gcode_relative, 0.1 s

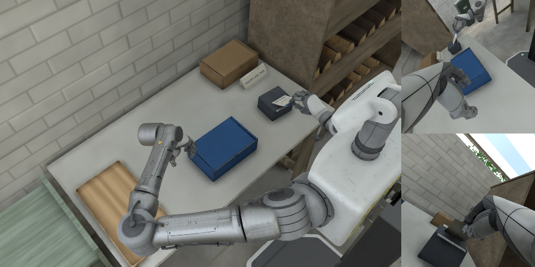R 471 -336 937, 80 -9 -59, 59 -6 81, 0, tips 18 47 133, 24 60 134, 7 60 134, -11 57 130. L 563 204 971, -4 11 -99, 1 99 10, 59, tips 12 -13 134, 25 -88 136, 6 -88 136, -12 -89 132. Base. Camera -86 624 2173, 46 -37 -81, -67 -74 -4

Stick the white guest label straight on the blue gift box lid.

T1 G91 G1 X-0.9 Y2.2 Z9.3
T2 G91 G1 X0.0 Y0.0 Z0.0 A0.0 B0.0 C0.0 S58.5
